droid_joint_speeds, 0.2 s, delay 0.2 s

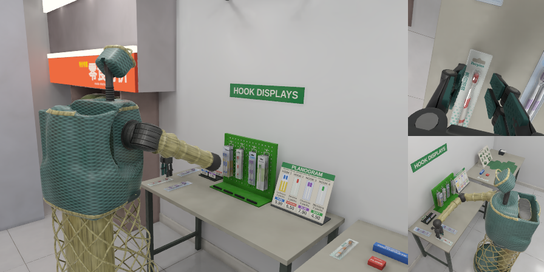R joints 63 17 101 97 65 95 92, 675 121 56, 0 0 -100, -27 -96 0, 45. Torso joints 695. Base. Camera -1028 -1177 798, 85 49 -21, 50 -86 2

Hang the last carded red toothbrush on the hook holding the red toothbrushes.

[-0.10, -0.01, -0.01, -0.04, -0.10, -0.04, -0.03, 0.72, -0.003, 0.000, 0.000, 0.00]
